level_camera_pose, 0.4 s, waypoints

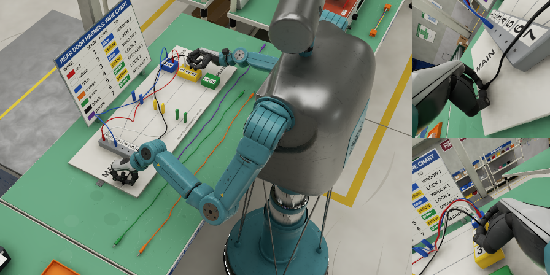R -84 1382 1539, -84 34 -43, -46 -2 89, 0, tips 19 38 104, 19 54 107, 7 44 63. L -296 1432 993, -13 97 -22, 95 5 -32, 0, tips 18 -36 107, 20 -55 108, 6 -45 63. Base. Camera 1443, -1 77 64, 100 1 0
R479845635416534457454498589000t500500500i500500500m500500500 L426858498487597478595505468000t500500500i500500500m500500500 B500500500

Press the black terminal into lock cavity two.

R479846635417534457453499589000t499495503i499506501m499499509 L426858498487597478595505468001t500502500i500498500
